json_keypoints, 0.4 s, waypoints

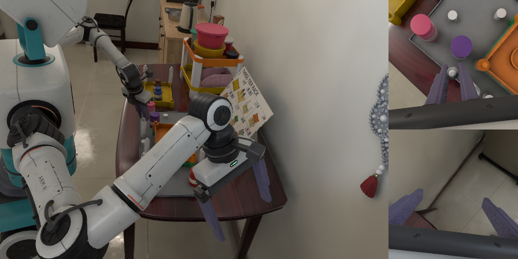R 427 -546 1110, 33 -26 -91, -94 -22 -27, 128. L 458 236 853, 29 17 -94, 51 -86 1, 21. Base. Camera 94 -864 1626, 41 71 -58, 90 -42 12
{"right": {"points": [387.8, -513.8, 1218.8, 496.4, -529.0, 1130.3, 357.9, -562.0, 1089.8]}, "left": {"points": [422.9, 216.3, 966.0, 468.7, 218.7, 853.2, 447.8, 253.8, 852.9]}, "base": [0.0, 0.0, 0.000]}

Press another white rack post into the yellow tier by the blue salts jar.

{"right": {"points": [387.5, -514.1, 1218.2, 496.1, -529.3, 1129.6, 357.6, -562.3, 1089.1]}, "left": {"points": [435.5, 226.9, 1061.8, 478.4, 234.4, 949.0, 463.3, 259.8, 948.8]}, "base": [0.2, 0.0, 0.000]}
